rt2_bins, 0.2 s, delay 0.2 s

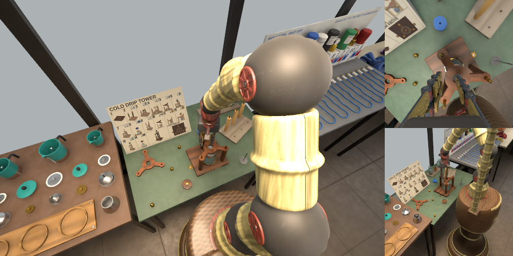R 431 -77 199, 0 0 -100, -49 -87 0, 33. Base. Head -23 55. Camera 43 163 961, 53 -22 -82, -39 -92 0

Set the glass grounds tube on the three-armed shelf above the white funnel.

0 164 111 130 128 128 128 116 128 128 128 128 128
